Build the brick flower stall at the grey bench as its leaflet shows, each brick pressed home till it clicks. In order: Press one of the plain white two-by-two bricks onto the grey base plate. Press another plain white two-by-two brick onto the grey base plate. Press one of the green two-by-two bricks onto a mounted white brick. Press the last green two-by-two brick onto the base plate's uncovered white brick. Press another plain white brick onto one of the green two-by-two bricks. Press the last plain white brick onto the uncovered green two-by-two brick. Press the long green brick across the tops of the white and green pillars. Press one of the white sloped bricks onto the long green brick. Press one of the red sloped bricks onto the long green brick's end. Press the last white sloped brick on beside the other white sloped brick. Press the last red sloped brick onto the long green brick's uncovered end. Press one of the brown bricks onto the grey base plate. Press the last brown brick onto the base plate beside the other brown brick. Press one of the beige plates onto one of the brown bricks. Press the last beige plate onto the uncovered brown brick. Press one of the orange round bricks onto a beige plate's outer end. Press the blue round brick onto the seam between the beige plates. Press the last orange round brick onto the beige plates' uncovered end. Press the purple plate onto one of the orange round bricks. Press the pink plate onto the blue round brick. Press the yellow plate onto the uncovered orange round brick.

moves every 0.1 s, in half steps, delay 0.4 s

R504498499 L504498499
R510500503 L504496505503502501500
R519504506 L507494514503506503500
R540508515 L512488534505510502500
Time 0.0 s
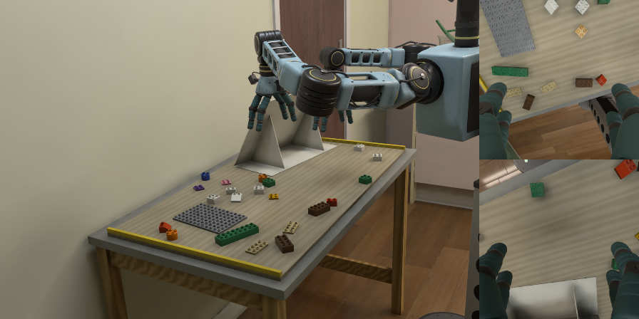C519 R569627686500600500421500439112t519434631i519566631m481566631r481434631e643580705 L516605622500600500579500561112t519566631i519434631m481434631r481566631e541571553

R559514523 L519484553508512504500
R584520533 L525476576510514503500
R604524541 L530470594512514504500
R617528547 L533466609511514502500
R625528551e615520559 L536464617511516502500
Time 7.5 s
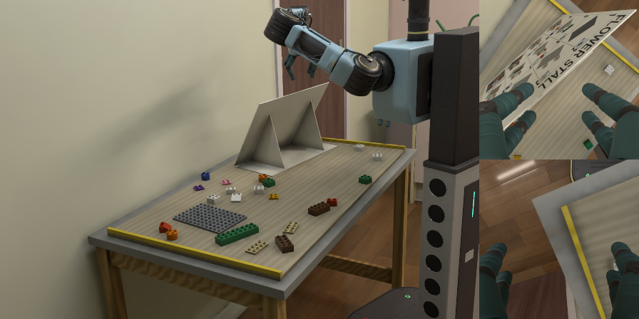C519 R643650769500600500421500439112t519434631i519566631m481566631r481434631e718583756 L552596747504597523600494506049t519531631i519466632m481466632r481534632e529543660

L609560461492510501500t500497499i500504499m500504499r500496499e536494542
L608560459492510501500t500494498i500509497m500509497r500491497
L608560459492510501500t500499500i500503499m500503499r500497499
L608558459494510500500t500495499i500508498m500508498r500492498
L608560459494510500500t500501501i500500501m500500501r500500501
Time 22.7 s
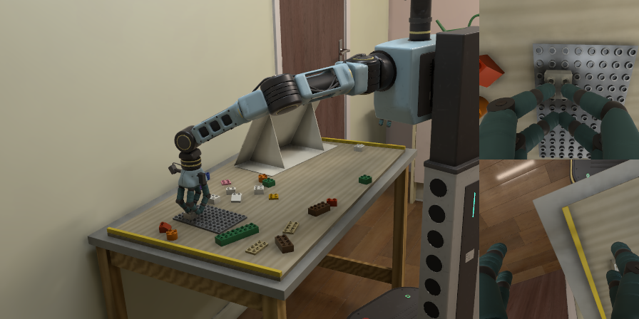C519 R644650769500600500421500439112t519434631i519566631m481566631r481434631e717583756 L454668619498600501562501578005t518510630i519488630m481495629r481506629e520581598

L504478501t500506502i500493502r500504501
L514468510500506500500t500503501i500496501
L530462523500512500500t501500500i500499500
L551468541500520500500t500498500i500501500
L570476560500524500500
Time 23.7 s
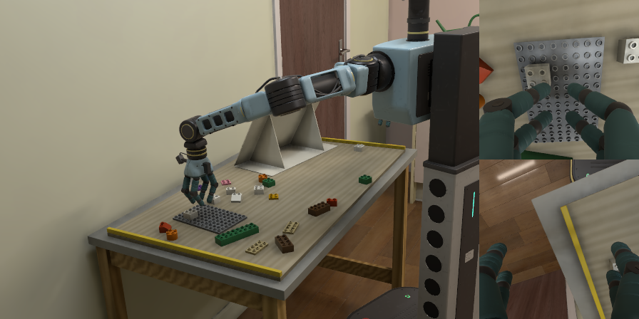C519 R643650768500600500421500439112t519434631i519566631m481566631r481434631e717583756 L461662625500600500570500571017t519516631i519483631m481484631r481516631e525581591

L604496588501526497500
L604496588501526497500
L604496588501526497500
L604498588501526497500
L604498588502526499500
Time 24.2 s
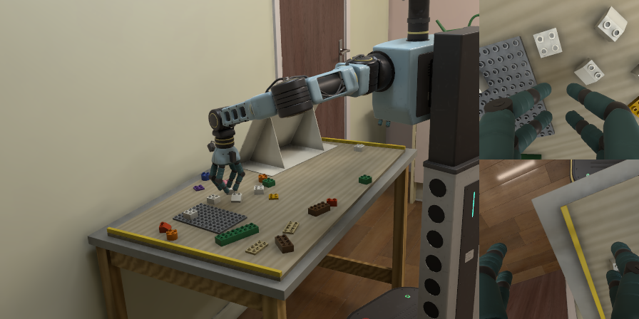C519 R643650768500600500421500439112t519434631i519566631m481566631r481434631e717583756 L481660643499600499582501557016t518516631i519484631m481484631r481516631e528581587

L604498588502526499500
L602496589501526497500
L600496589501526497500e456494580
L600496589501526497500e458490590
L600496589500526500500e461488603
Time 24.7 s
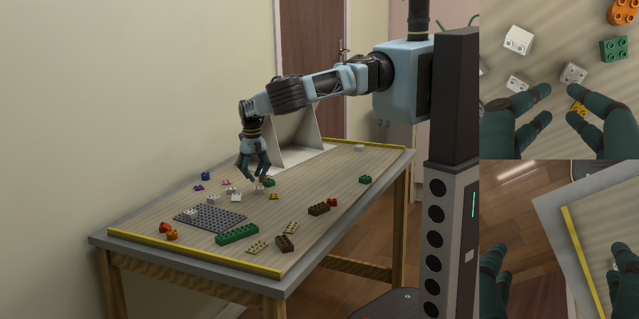C519 R643650768500600500421500439112t519434631i519566631m481566631r481434631e717583756 L503659662499600500592501540016t518516631i519484631m481484631r481516631e524580593

L598496588500526500500e466490612
L598496588502526499500
L598496588501526497500
L598496590501526497500
L598496590502526499500
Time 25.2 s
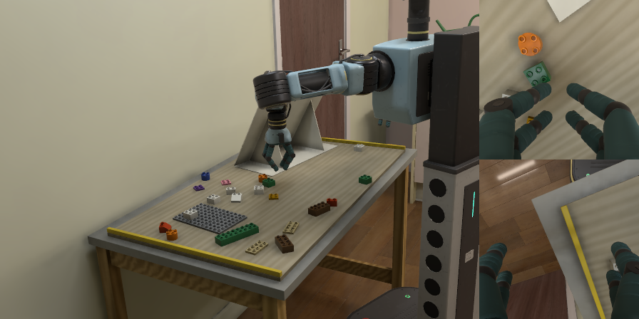C519 R643650768500600500421500439112t519434631i519566631m481566631r481434631e717583756 L524659681500600500598501522016t518516631i519484631m481484631r481516631e515579610

L600496589502526499500
L600496589502526499500e526502631
L598496590501526497500e535500626
L598496590502526499500
L598496590502526499500
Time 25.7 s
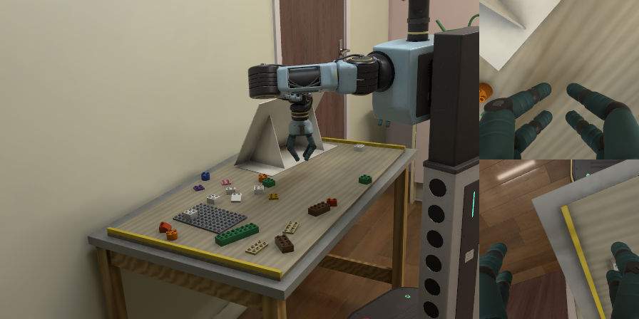C519 R643650769500600500421500439112t519434631i519566631m481566631r481434631e717583756 L545658701499600499600501502016t518516631i519484631m481484631r481516631e512579636

L598496590502526499500
L597496591502526499500
L597496591502526499500
L598494590502526499500
L598494588502526499500
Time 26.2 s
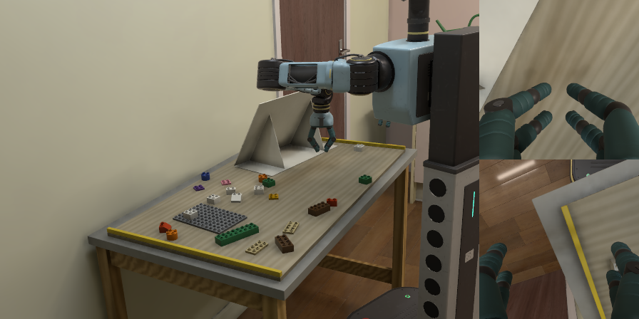C519 R643650769500600500421500439112t519434631i519566631m481566631r481434631e718583756 L566658720499600499599501483016t518516631i519484631m481484631r481516631e520579664

L595498587503526497500
L593502586503526497500
L581508577504526499500
L567516563502526499500
L545522541502524499500
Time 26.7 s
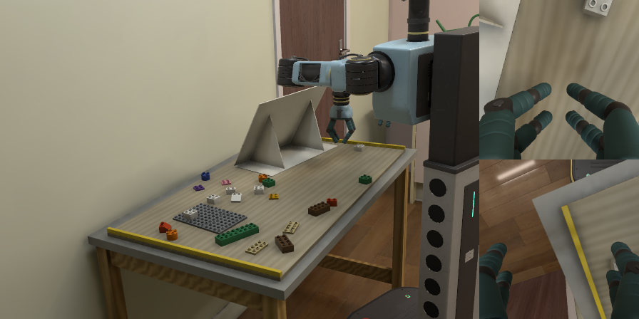C519 R643650769500600500421500439112t519434631i519566631m481566631r481434631e718583756 L587657739499600499593500464016t518516631i519484631m481484631r481516631e538582685

L523526522502520499500
L507518508504514499500
hold
hold
hold
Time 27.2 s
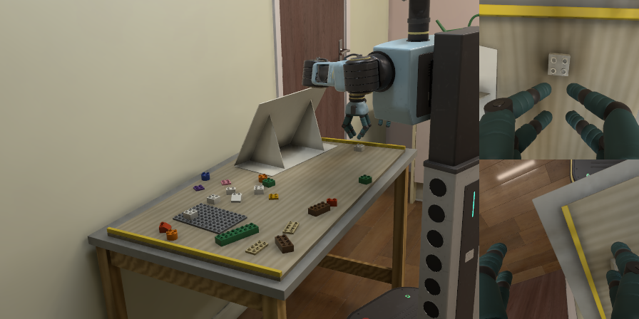C519 R643650769500600500421500439112t519434631i519566631m481566631r481434631e717583756 L604659755500600499585499447016t518516631i519484631m481484631r481516631e559587696

hold
hold
L497500497
hold
L496500495
hold
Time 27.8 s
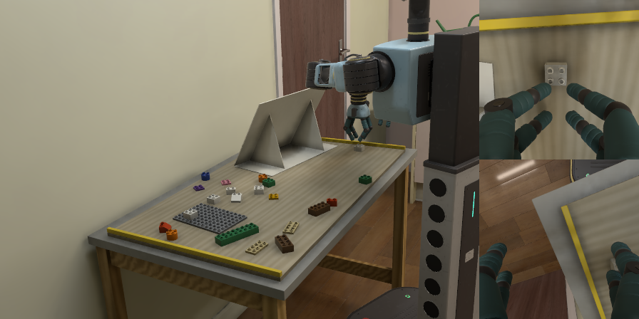C519 R643650769500600500421500439112t519434631i519566631m481566631r481434631e717583756 L605662756500600500582500442016t518516631i519484631m481484631r481516631e560588696

hold
hold
L501508502
L499516504
L500524506501500502500
L499528504
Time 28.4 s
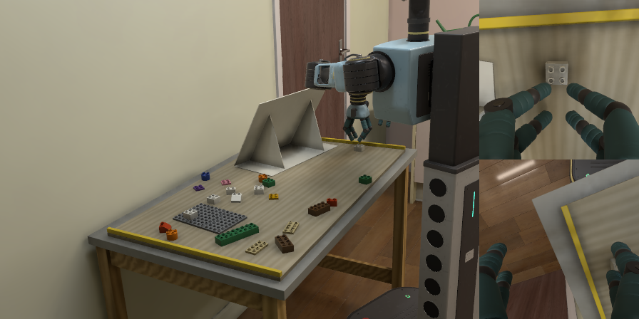C519 R643650769500600500421500439112t519434631i519566631m481566631r481434631e717583756 L604662756500600500582500442016t518516631i519484631m481484631r481516631e560588696

L499528503
L500524500500500500500t500494500i500506500m500504500r500495500
L500516500
L499510498i500506500m500505500r500495500
Lt500498499i500503499m500502499r500498499
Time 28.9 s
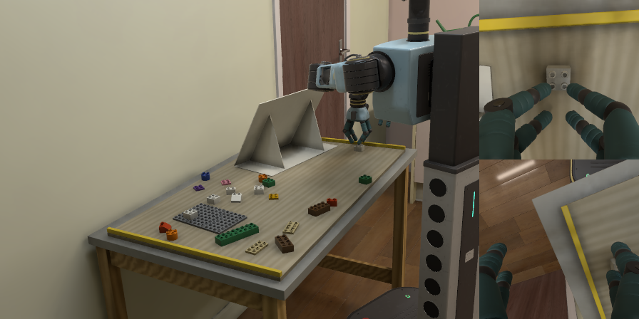C519 R643650769500600500421500439112t519434631i519566631m481566631r481434631e717583756 L604666757500600500582500442016t518516631i519484631m481484631r481516631e562590696

Lt500495498i500507497m500506498r500493497
Lt500494497i500508496m500507497r500493497
L499498498
L499490498t500493497i500510496m500505498r500495498
L498476494i500509497m500503499r500497499
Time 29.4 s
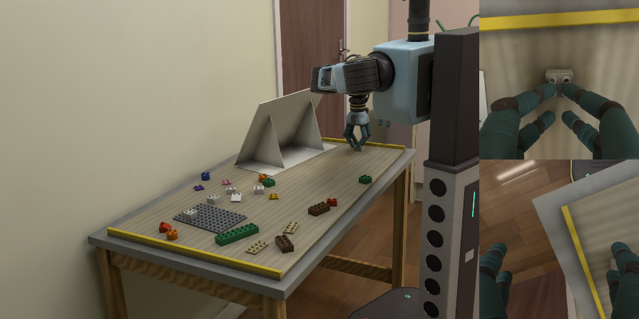C519 R643650769500600500421500439112t519434631i519566631m481566631r481434631e717583756 L604669758500600500582500442005t518511632i519489632m481489631r481511631e564592696

L491458486t500495499i500507498m500501500r500499500
L480446473t500496499i500505498m500499500r500501500
L461448450
L439458426
L424474408i500506498m500501500r500499500
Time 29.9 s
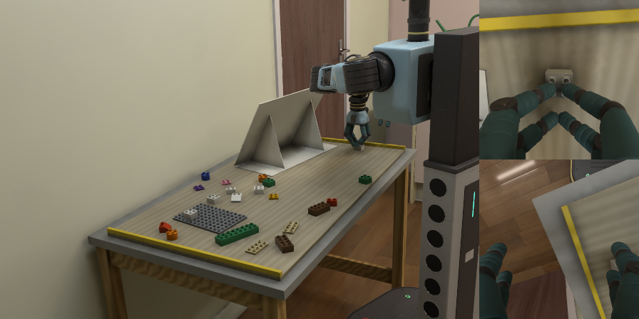C519 R643650769500600500421500439112t519434631i519566631m481566631r481434631e717583756 L604668758500600500582500442005t518510631i519489631m481493629r481506629e563591696

L415486399t500496498i500507497
L413496393t500495498i500508497m500502499r500498499
L412500391m500503499r500497499
L412500391
L412500391
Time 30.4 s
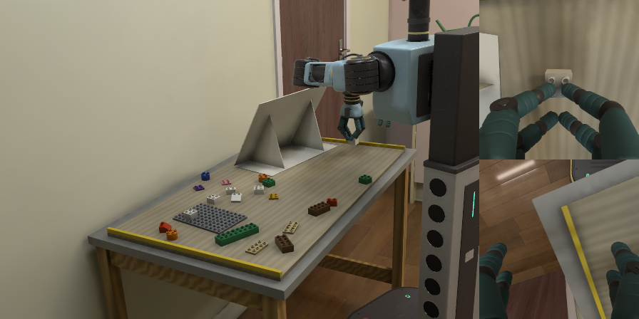C519 R643650769500600500421500439112t519434631i519566631m481566631r481434631e717583756 L595659747500600501582501442005t518510631i519488631m481492629r481507629e546584690

L412500391e428482396
L413500395e438480393
L423500404
L435500419
L452500439
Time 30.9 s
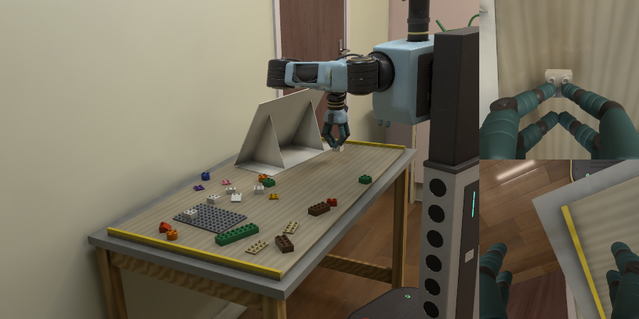C519 R643650769500600500421500439112t519434631i519566631m481566631r481434631e718583756 L576658725500600501582501442005t518510631i519488631m481493629r481506629e525581672

L465500455
L480500475
Lt500497499i500506498m500499500r500501500
L498500494
hold
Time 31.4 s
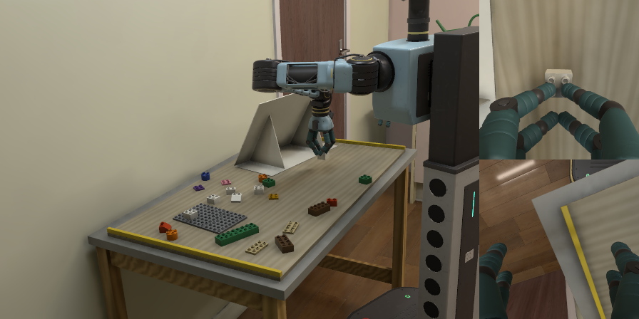C519 R643650768500600500421500439112t519434631i519566631m481566631r481434631e718583756 L561658707500600501582501442005t518510631i519488631m481493629r481506629e515578651

hold
hold
R501492497e498494501 L501494497e501492502
R501482497e498482501 L501482497e501482502
R501466497e498466501 L501466497e501466502
R499452498e498452501 L501452497e501454502
